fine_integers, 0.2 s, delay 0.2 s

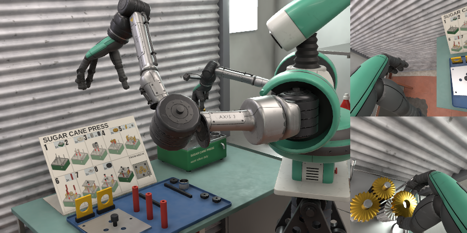R 491 -626 249, 1 0 -100, 59 -81 1, 47, tips 14 14 124, 24 77 125, 7 77 125, -10 43 56, -22 42 51. L 505 207 526, 0 0 -100, -100 0 0, 96, tips 15 12 123, 21 -106 124, 4 -106 125, -13 -107 122, -28 -104 102. Base. Camera -48 1209 739, 33 -91 -26, -94 -33 -4
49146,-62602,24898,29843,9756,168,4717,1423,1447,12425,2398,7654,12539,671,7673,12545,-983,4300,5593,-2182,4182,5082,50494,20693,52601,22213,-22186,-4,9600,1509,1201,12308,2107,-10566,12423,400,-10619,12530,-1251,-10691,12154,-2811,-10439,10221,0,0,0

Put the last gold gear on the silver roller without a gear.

49158,-62535,23590,29871,9762,263,3243,1679,4149,11822,2252,6299,12322,650,6408,12205,-994,4324,5587,-2113,4101,5150,50452,20758,52605,22214,-22185,2,9600,1509,1201,12308,2107,-10566,12423,400,-10619,12530,-1251,-10691,12154,-2811,-10439,10221,6,8,0
